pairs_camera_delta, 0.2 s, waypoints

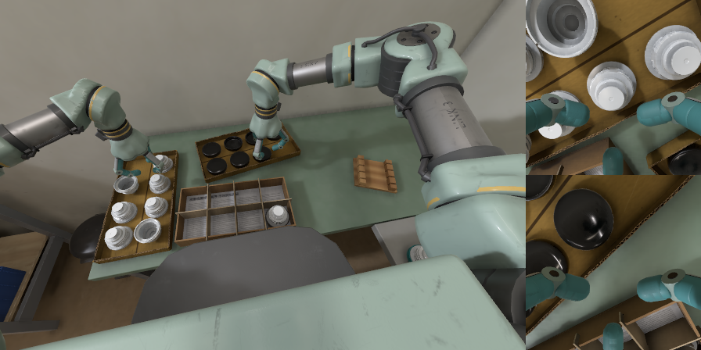R 8 -84 656, 0 59 81, 59 66 -47, 44, tips 0 -30 133, 26 15 133, -26 15 132. L -359 -19 612, 0 58 81, -18 -80 57, 44, tips 0 30 133, 26 -15 132, -26 -15 132. Base. Camera 589, 0 -58 -81

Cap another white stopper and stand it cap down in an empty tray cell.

R: position x=-9 y=-47 z=+34 rotation rx=+0.4 ry=-4.0 rz=-5.7 grip=+1 thumb thumb_x=+0 thumb_y=+0 thumb_z=+0 index index_x=+1 index_y=+0 index_z=+0 middle middle_x=+0 middle_y=+0 middle_z=+0 | L: position x=+0 y=+0 z=+0 thumb thumb_x=+0 thumb_y=+0 thumb_z=+0 index index_x=+0 index_y=+0 index_z=+0 middle middle_x=+0 middle_y=+0 middle_z=+0 | base forward=+0 left=+0 turn_left=+0.0
